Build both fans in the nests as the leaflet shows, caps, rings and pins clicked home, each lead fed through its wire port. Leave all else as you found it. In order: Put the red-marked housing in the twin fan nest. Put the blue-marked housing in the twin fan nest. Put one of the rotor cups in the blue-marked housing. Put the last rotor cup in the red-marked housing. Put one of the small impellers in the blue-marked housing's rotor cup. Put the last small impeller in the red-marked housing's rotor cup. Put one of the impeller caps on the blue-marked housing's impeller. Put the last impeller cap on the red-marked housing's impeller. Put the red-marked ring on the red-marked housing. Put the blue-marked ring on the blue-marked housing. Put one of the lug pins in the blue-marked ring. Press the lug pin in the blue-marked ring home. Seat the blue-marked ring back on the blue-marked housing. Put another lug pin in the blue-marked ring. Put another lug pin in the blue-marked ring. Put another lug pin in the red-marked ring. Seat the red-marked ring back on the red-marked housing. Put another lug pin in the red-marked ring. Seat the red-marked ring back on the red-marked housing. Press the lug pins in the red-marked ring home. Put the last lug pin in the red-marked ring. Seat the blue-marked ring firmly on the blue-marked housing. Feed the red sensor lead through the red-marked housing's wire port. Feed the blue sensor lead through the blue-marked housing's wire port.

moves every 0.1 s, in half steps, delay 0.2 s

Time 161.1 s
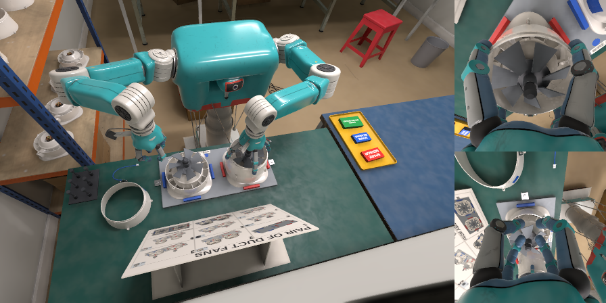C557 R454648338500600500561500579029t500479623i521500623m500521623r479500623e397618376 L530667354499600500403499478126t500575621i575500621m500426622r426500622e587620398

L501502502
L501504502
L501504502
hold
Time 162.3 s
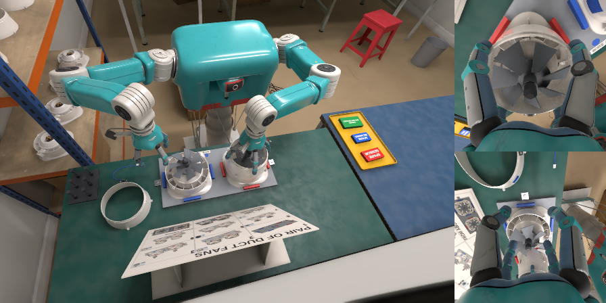C557 R454647338500600500561500579105t500439626i558500627m500558627r443500627e397617376 L530667354499600500403499478126t500575621i575500621m500426622r426500622e587620398

hold
Rt500496495
hold
R496500498500492500500t500506505i496500504m500496504r504500504 Lt500488504i480500506m500518505r519500505
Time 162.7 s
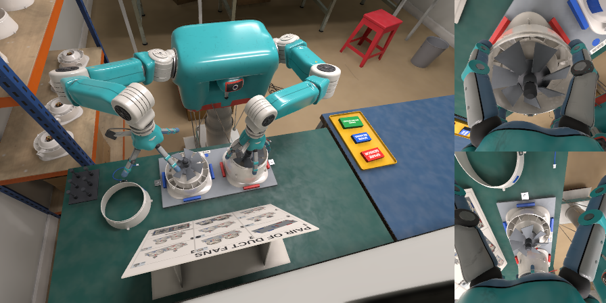C557 R454647338500600500561500579126t500396600i601500603m500601603r399500603e397617376 L530667354499600500403499478126t500575621i575500621m500426622r426500622e587620398

R487506490500478500500t500511509i492500507m500491507r508500507 Lt500501500i500500501m500500501r500500501
R478512479500464500500t500508506i492500506m500492506 L501500502t500501500i501500500m500499500r499500500
R470518470500450500500i496500502m500496502r504500502 Lt500503500i502500500m500498500r498500500
R467522465500440500500m500500498r500500498 L503498503t500502499i502500499m500497499r498500499
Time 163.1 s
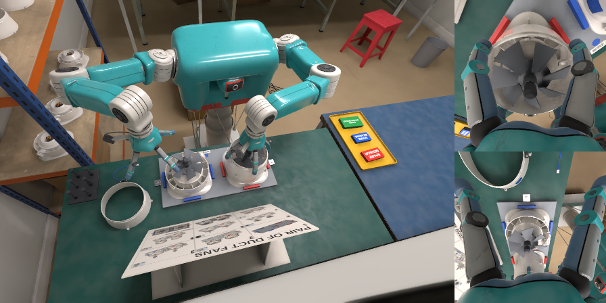C557 R452649336500600500551500586126t500409613i595500610m500595610r405500610e396618376 L530667354499600500403499478126t500577620i577500621m500425621r424500621e587620398

R464522465499438498500t500497495i507500493m500507493r493500493 L503496503t500505497i505500497m500494497r494500497
R464522465497438500500t500505502i514500486m500514486r486500486 L501490502t500508493i509500493m500490493r490500493
R464522465498438501500t500508505i514500486 L498478501i507500495m500493495r492500495
R464524465498436501500t500503502i508500492m500496503r492500492 L497460503t500503498i503500498r496500497
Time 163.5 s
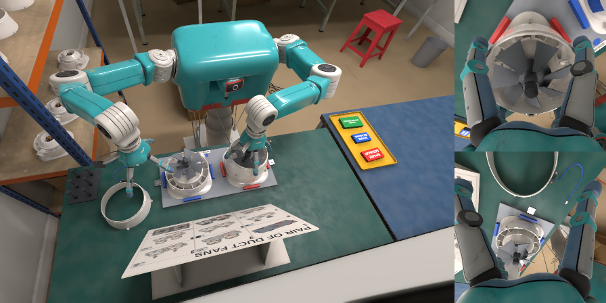C557 R444654329501600500509500600126t500407610i592500612m500594610r408500612e394622376 L531667354499600499403499478126t500582618i581500619m500420619r420500619e588620398

R464526465500438500500t500503502i501500500m500488510r499500500 L500442503t500499501m500499499
R465526467500438500500t500502502i497500503m500492507r503500503 L504434507
R465526467497438500500i490500507m500498501r510500507 L513444515
R468526467497438500500i489500508m500503497r511500508 L529456533
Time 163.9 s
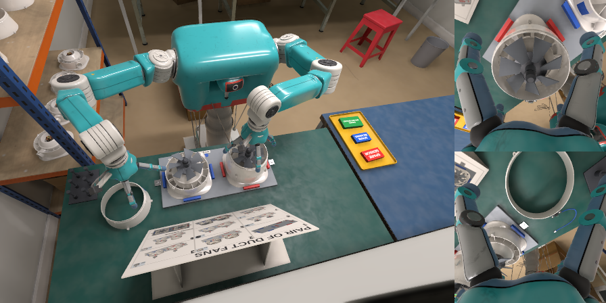C557 R436660320500600501462499593126t500413614i600500605m500592612r400500605e393625376 L531657354499600499403499478126t500587615i586500615m500415615r414500615e587616399

R469528468500438500500i489500507m500503496r511500507 L547464555
R475528476500446500500i496500502m500503496r504500502 L561470569r501500500
R483524485498460501500i497500502m500510491r503500502 L566476575
R489514493498476501500t500502501i497500502m500512489r503500502e500498500 L569480578
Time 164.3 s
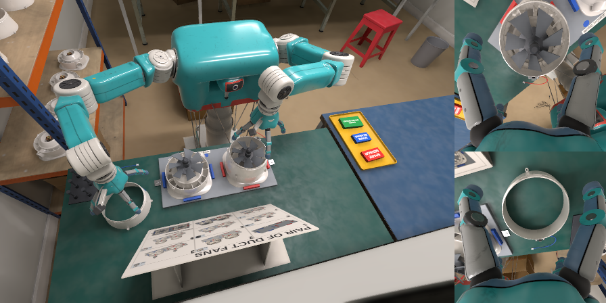C557 R429667313500600501424500565126t500415616i588500613m500590614r412500613e394628375 L539648363499600499403499478126t500586615i586500616m500415615r414500615e595610403

R496504498500490500500t500506503i492500505m500507494r508500505 L572484578
Rt500500499i498500501m500501498r502500501 L572488578
Rt500498499m500492506 L570490580
Rm500491506 L572492578e572500566
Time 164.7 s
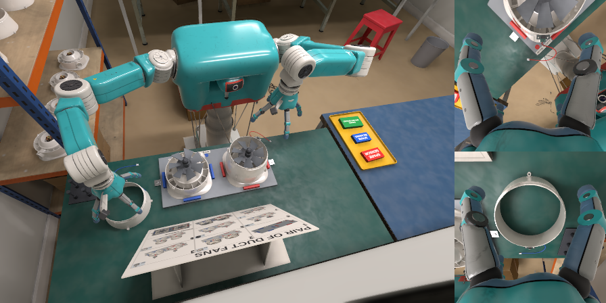C557 R427670311500600501415500553126t500417617i585500615m500599606r415500615e394629374 L553645377499600498403499478126t500586615i586500616m500415615r415500615e614609413

Rm500489507 L572494578e566496575
Rt500502502i496500503m500500501r504500503 L572496578502502499500
Rt500499500i501500500m500499500r499500500 L572498578
Rm500496502 L569500575
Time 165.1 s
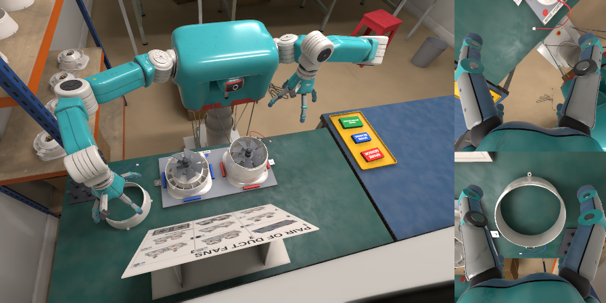C557 R427670311500600500415500553126t500415616i585500615m500588613r416500615e394629374 L571644397499600499403499478126t500586615i586500616m500415615r415500615e631608428

Rt500499499 L565504573
Rm500497502 L555510561
L537516542
L518514522
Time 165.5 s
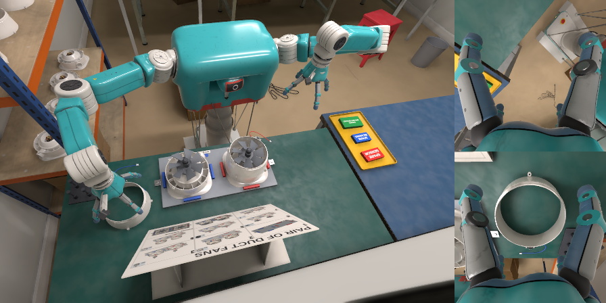C557 R427670311500600500415500553126t500415616i585500616m500586615r415500616e394629374 L586645413499600499402499478126t500586615i586500616m500415615r415500615e643611448

L506504508502500499500
hold
hold
L498498501
